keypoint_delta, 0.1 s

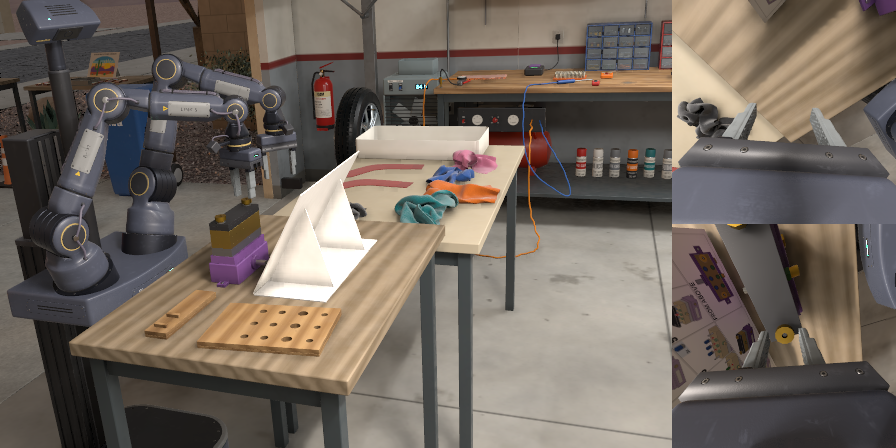R -279 524 1815, 0 100 0, -82 0 57, 40. L -206 542 2069, 0 100 0, -91 0 -42, 74. Base. Camera 723, -2 33 94, 100 6 0

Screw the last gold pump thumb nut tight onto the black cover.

R489486469500500501499500501 L500500500 B500500500
